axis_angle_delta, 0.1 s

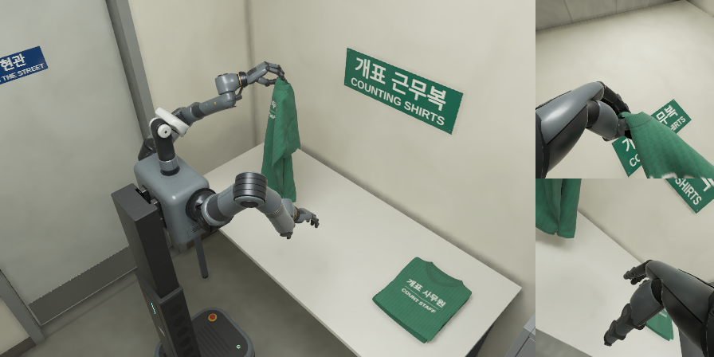R 401 -309 338, 0 0 -100, 100 0 0, 96, tips 17 -13 122, 29 106 123, 6 107 125, -18 107 121. L 605 22 798, 75 -43 -50, -44 25 -86, 0, tips 17 -45 120, 25 -60 124, 6 -60 124, -13 -55 121. Base. Camera -460 -1176 1668, 48 59 -65, 75 -66 -4

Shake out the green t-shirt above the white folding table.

right position: 0.0 0.0 0.0
left position: 0.0 0.0 1.3; thumb: 0.4 -1.9 -0.9; index: -0.1 1.6 -0.6; middle: 0.0 0.6 -0.3; ring: 0.0 0.0 0.0
